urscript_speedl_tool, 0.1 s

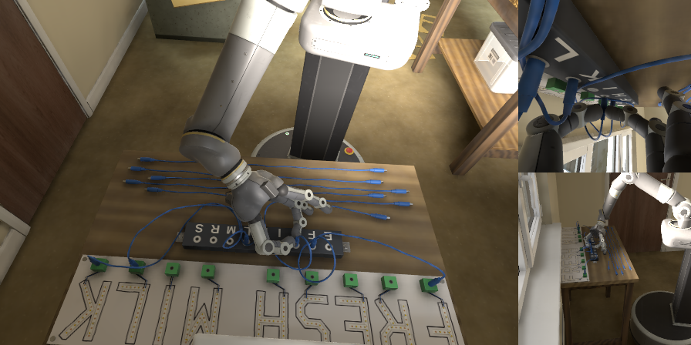R 86 597 249, 65 61 -45, 55 3 83, 3, tips 0 -15 159, 30 95 176, 0 11 161, -30 94 177. Base. Camera 645, 1 82 58, 100 -2 0

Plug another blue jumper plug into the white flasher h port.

speedl(in_tool([0.000, 0.000, 0.000, 0.00, 0.00, 0.00]), a=5)
rq_move(255)
set_thumb([0.000, -0.009, 0.010])
set_index([0.000, 0.000, 0.000])
set_middle([0.000, 0.010, 0.010])
set_ring([0.000, 0.000, 0.000])
set_base([0.000, 0.000, 0.00])
